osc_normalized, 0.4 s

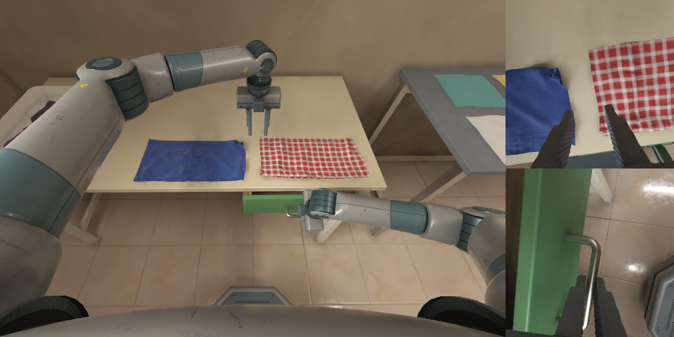R 465 -195 698, 26 0 -97, -97 -2 -26, 12. L 679 -18 941, 0 0 -100, 0 -100 0, 43. Base. Head 0 55. Camera 131 -2 1501, 57 0 -82, 0 -100 0

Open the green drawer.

[-0.183, -0.001, 0.001, 0.001, 0.043, -0.001, 1.00, 0.000, 0.000, 0.000, 0.000, 0.000, 0.000, 0.34, 0.000, 0.000, 0.000, 0.000, 0.000]
